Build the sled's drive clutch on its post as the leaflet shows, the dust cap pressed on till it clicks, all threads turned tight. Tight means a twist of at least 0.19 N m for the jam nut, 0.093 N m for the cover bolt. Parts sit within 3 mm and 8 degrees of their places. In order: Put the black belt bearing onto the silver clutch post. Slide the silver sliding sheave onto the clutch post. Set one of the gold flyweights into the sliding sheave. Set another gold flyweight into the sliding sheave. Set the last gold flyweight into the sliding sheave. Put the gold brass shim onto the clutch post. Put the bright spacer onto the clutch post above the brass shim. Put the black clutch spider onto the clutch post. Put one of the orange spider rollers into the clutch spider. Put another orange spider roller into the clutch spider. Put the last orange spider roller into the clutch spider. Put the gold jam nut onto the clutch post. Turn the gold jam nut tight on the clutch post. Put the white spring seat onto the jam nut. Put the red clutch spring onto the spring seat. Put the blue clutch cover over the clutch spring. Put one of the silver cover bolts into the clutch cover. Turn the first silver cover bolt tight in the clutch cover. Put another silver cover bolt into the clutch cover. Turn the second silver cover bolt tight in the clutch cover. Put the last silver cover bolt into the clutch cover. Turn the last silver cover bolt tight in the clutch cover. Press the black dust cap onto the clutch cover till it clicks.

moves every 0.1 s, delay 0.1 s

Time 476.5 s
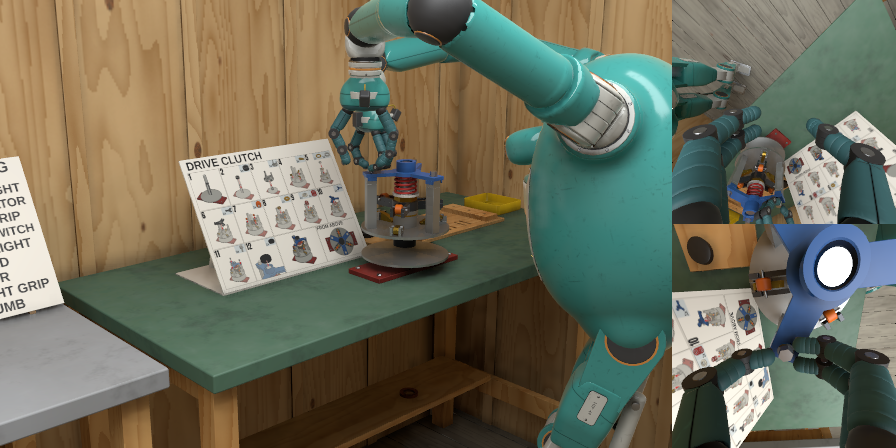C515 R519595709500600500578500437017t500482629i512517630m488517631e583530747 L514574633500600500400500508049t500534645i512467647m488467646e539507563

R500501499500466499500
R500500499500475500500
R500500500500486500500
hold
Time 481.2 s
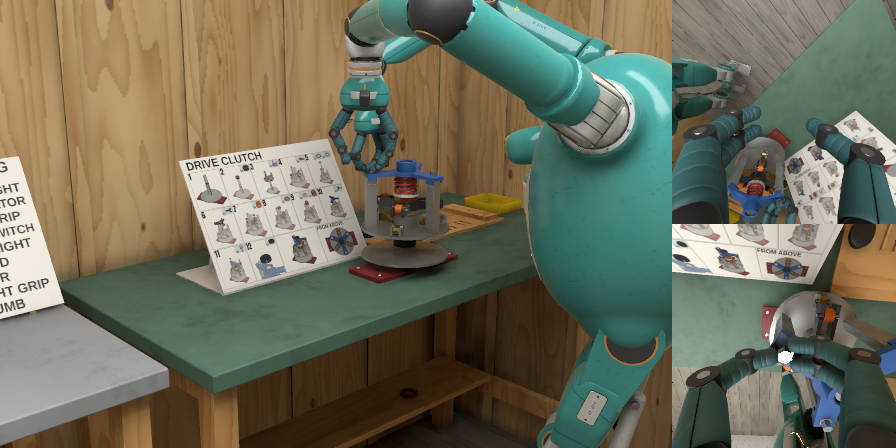C515 R519596708500600500566500575012t500485629i512513631m488514631e584508732 L514574633500600500400500508049t500534645i512467647m488467646e539507563

Ri500503500
R500500500500498500500i500503500m500501500
R500500500500490500500t500499500i500502500
R501499500500481500500
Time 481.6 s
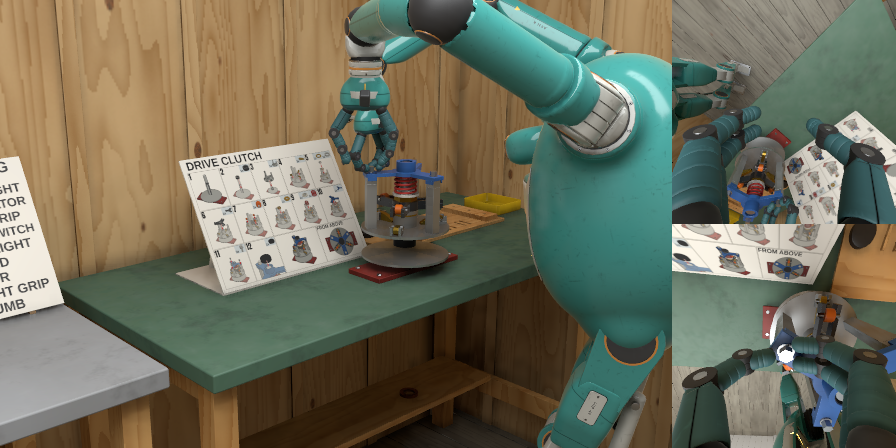C515 R519596708500600500561500579016t500483629i512516631m488516631e584509732 L514574633500600500400500508049t500534645i512467647m488467646e539507563

R501499500500470500500
R500499499499460500500e499506507
R501500500499452499500
R501500500500447499500
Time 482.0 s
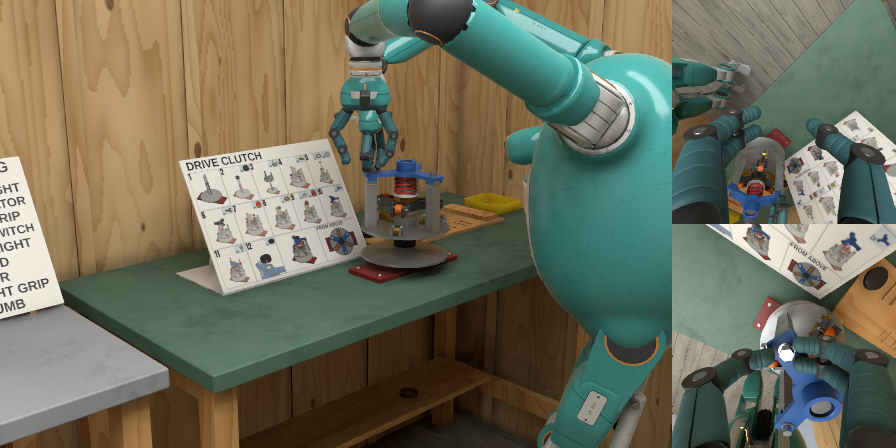C515 R520596708501600500508500600017t500482629i512517631m488516631e584512736 L514574633500600500400500508049t500534645i512467647m488467646e539507563

R501500500500445500500e500509509
R501500501499444500500
R501500501499443500500e501509509
R501501501500444499500
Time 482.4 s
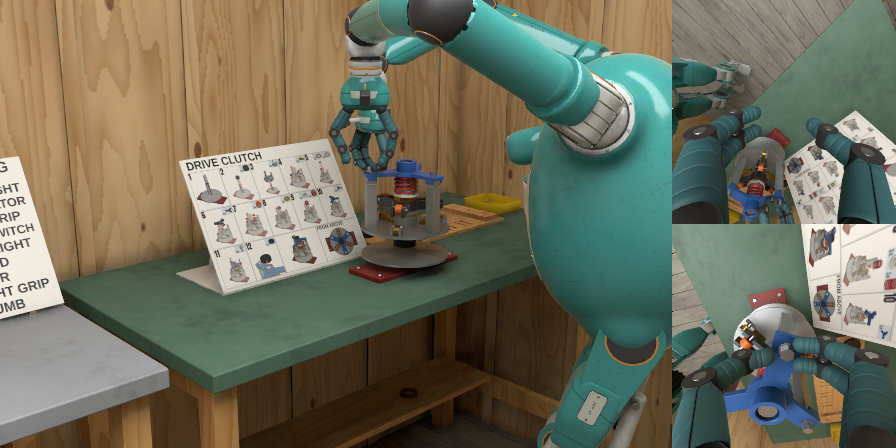C515 R520595708500600500430500572017t500482629i512517631m488516631e584516740 L514574633500600500400500508049t500534645i512467647m488467646e539507563

R500500500500444499500
R500501501499444499500e500509508
R500500502499444500500
R500500501499444500500
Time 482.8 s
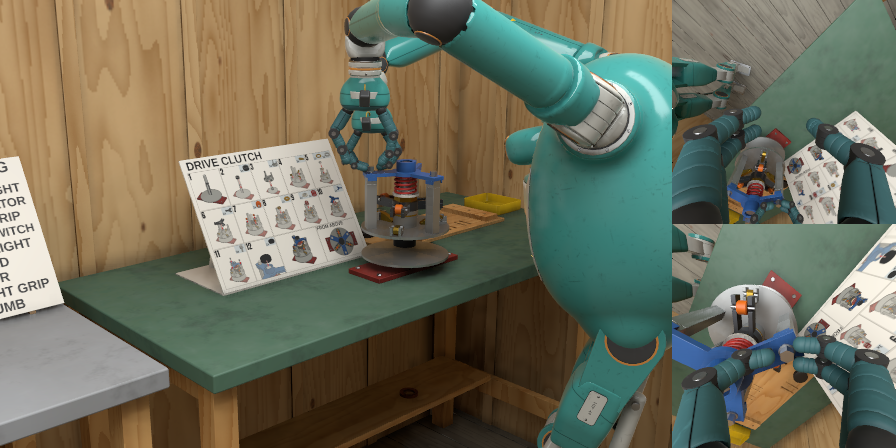C515 R520596708500600500400500495017t500482629i512517631m488516631e584520744 L514574633500600500400500508049t500534645i512467647m488467646e538508563

R500499501500444500500e500508504
R499500501500444499500
R499500500500444499500e499507502
R499502500499443499500
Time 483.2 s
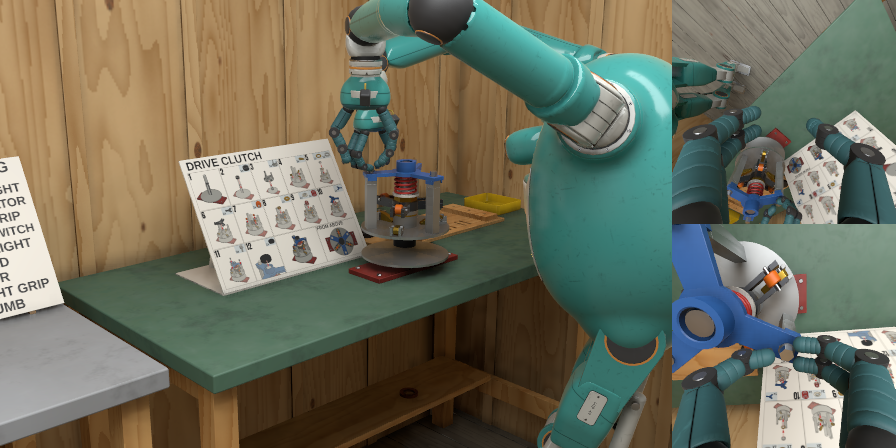C515 R520595709500600500438500421017t500482629i512517631m488516631e584524745 L514574633500600500400500508049t500534645i512467647m488467646e539507563

R499500501499443500500e499507503
R499499501500444500500
R499499499500444500500
R499501499500444499500e498507501
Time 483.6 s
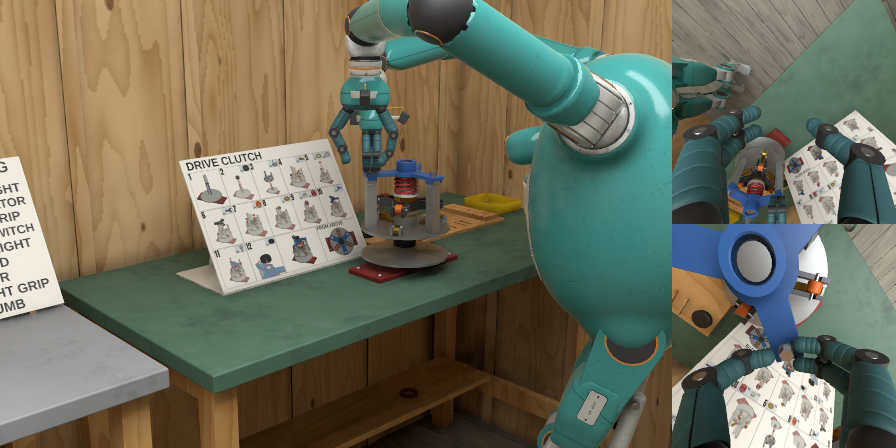C515 R520595709500600500519500402017t500482629i512517631m488516631e583528747 L514574633500600500400500508049t500534645i512467647m488467646e539507563

R498501500500444499500
R498500499500445500500
R499501499499449500500e500505501
R500501499499456499500
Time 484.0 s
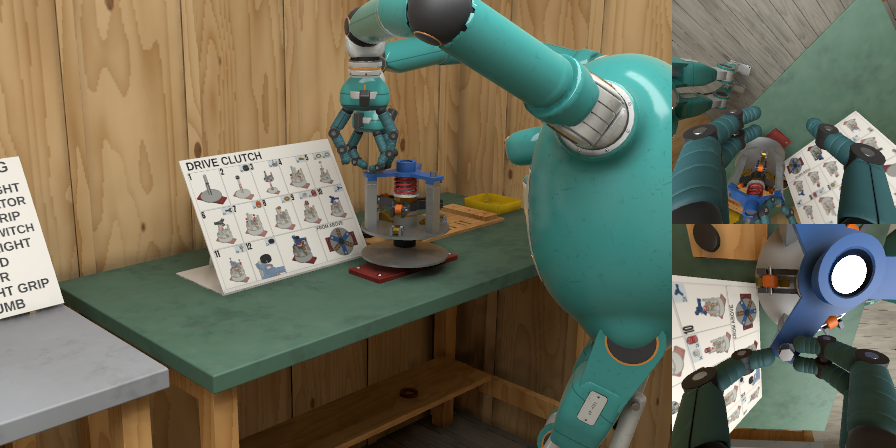C515 R519596709500600500585500447017t500482629i512517631m488516631e583531747 L514574633500600500400500508049t500534645i512467647m488467646e539507563

R500500499500466500500
R500501500500475500500
R500501500500486500500
hold
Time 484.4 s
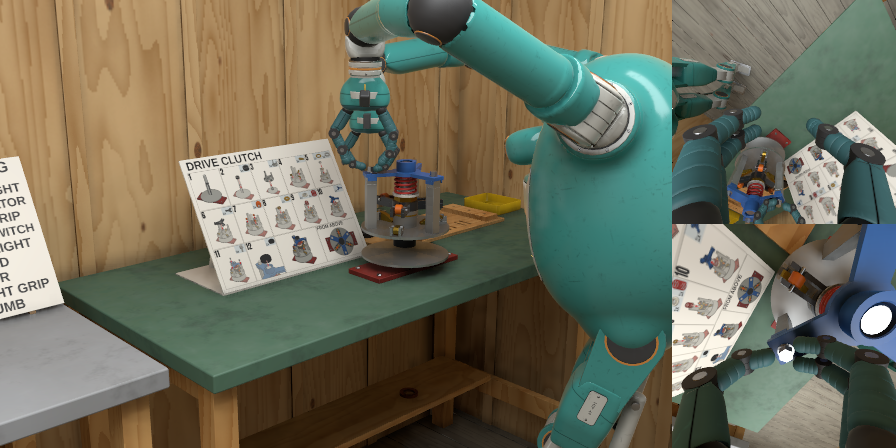C515 R519596708500600500599500483017t500482629i512517631m488516631e582532747 L514574633500600500400500508049t500534645i512467647m488467646e539507563

hold
hold
Rt500505500i500494499m500494499
hold
Rt500505500
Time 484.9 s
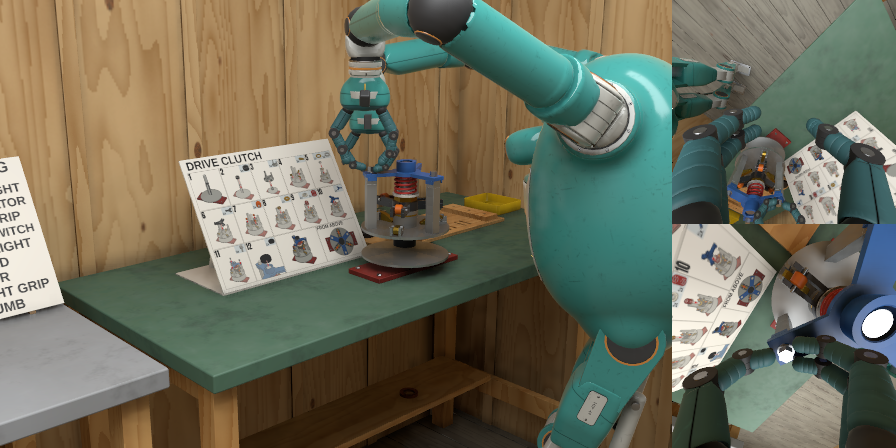C515 R519596708500600500599500483011t500485629i512514631m488513631e582532747 L514574633500600500400500508049t500534645i512467647m488467646e539507563

Rt500504500i500499500m500495500
Rt500499499i500499499m500499499
Rt500502498i500496498m500497498
Rt500504496i500494497m500495497
Rt500503498i500496498m500497498
R500499501500505500500t500504498i500495498m500496498
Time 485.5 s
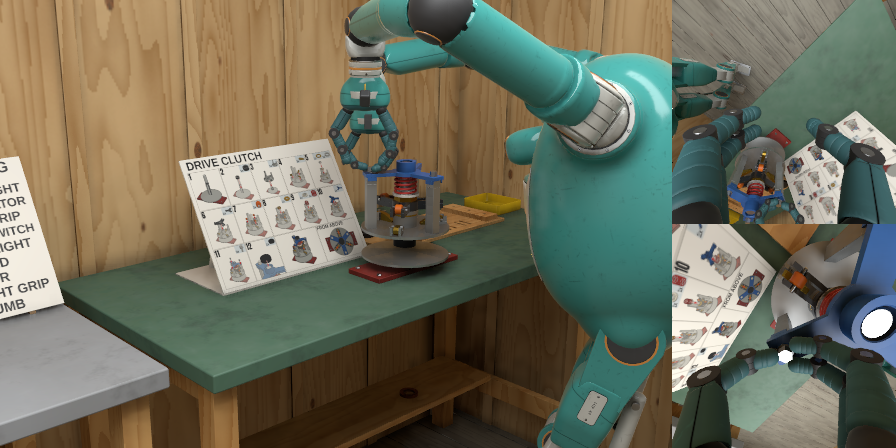C515 R519596708500600500599500483009t500486629i512513631m488511631e582532747 L514574633500600500400500508049t500534645i512467647m488467646e539507563

R500499501500514500500
R499500501500525500500e500494498
R500500501500535500500t500504497
R500500501501544500500i500495497
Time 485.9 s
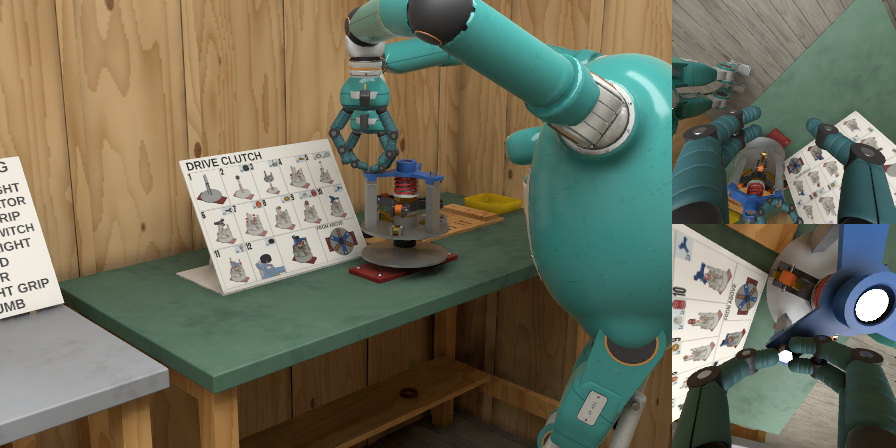C515 R519596708500600500587500450009t500486629i512513631m488511631e583530747 L514574633500600500400500508049t500534645i512467647m488467646e539507563

R500500501501551500500t500505497i500494497m500495497
R501500501500555501500t500506496m500494497e502492499
R501500501500556501500t500507496
R502500501500556500500
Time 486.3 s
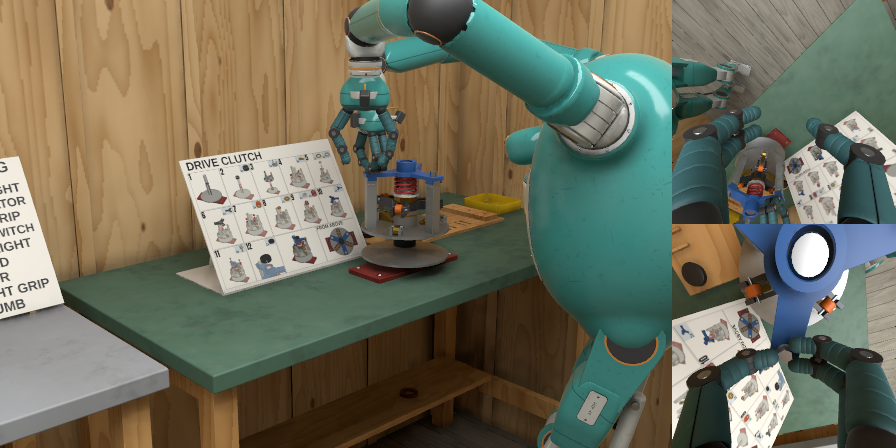C515 R519596709500600500524500403009t500486629i512513631m488511631e583528747 L514574633500600500400500508049t500534645i512467647m488467646e539507563

R502500501500556500500e501492499
R502500501501556500500
R502500500501556500500e501491497
R503500500500556500500
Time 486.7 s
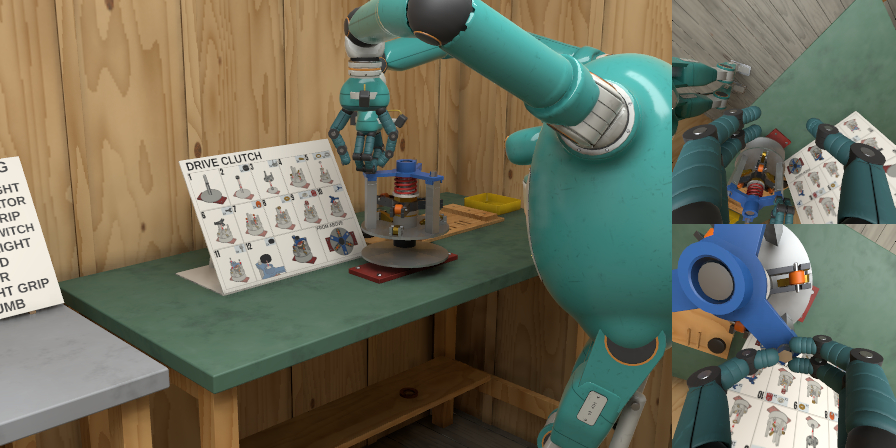C515 R520596709500600500443500418008t500487629i512513631m488511631e583525745 L514574633500600500400500508049t500534645i512467647m488467646e539507563

R503500499500556500500e501490496
R503500499501557500500
R502500498501556500500i500493496m500494496
R502501498500556500500e500490494
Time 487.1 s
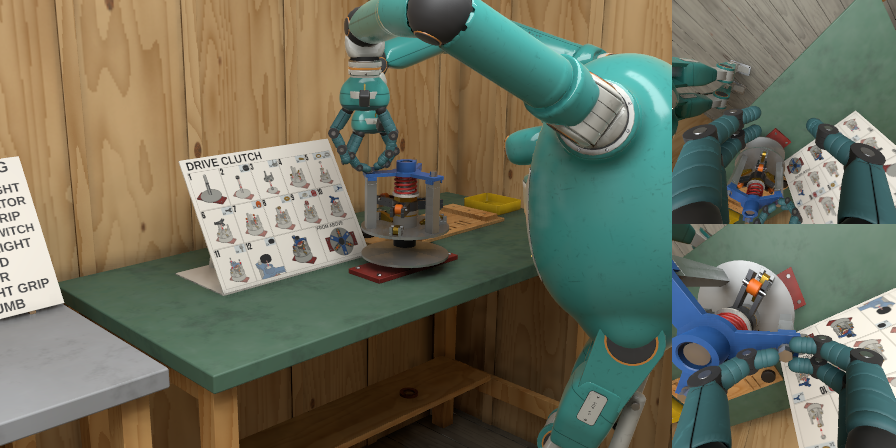C515 R520596709500600500401500490008t500487629i512513631m488511631e584521744 L514574633500600500400500508049t500534645i512467647m488467646e539507563

R502501498500556501500
R502500498501556500500
R501500498501556500500e500490492
R501500498500556500500
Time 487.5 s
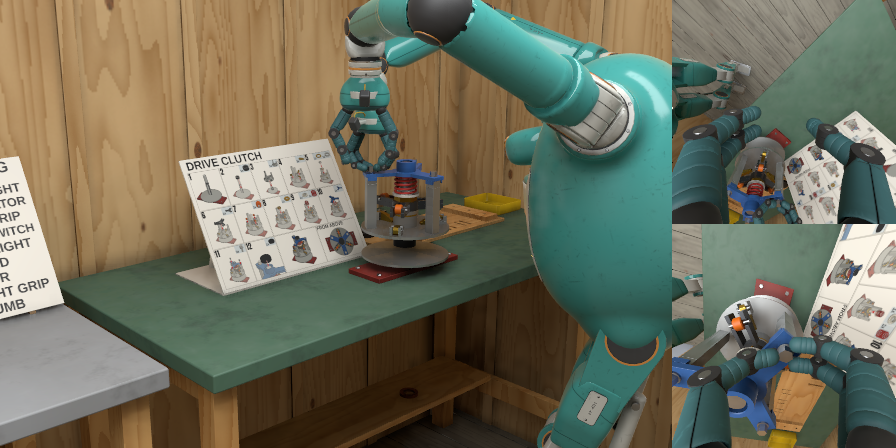C515 R520596708500600501427500568008t500487629i512513631m488512631e584517741 L514574633500600500400500508049t500534645i512467647m488467646e539508563

R500500498500556500500e500490490
R500501498501556500500
R500500498501556501500
R499500499500553501500e500490490
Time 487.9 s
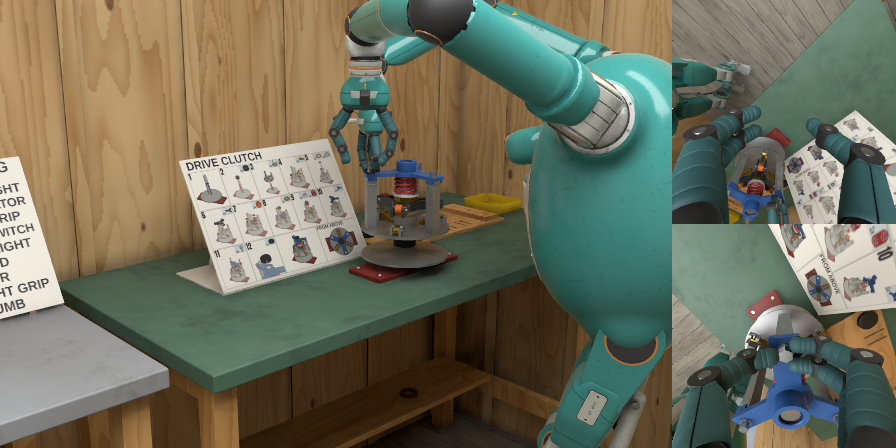C515 R520596708500600500503500600008t500487629i512513631m488512631e584513737 L514574633500600500400500508049t500534645i512467647m488467646e539507563

R499500499500548500500
R499500499501540500500t500503498i500496498m500497498
R500500499501530500500t500501500i500499500m500499500
R500500500500519500500t500498500i500502500m500502500
